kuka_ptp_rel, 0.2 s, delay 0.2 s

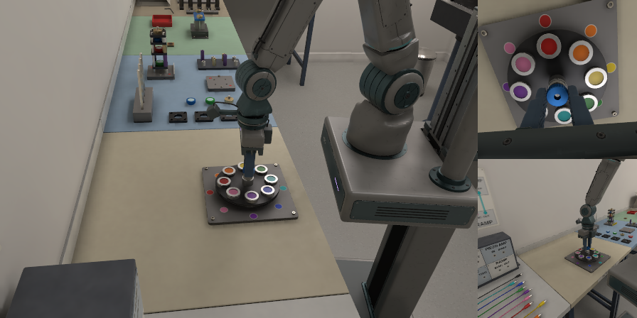R joints -22 19 -1 135 1 26 17, 386 125 929, 0 0 -100, 6 -100 0, 27. Torso joints 554. Base. Camera 414 880 1490, 0 -81 -58, -100 -3 5

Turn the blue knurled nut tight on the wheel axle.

PTP_REL {A1 -5.02, A2 0.51, A3 -5.64, A4 -0.32, A5 4.73, A6 0.74, A7 18.96}
GRIP(0.1)
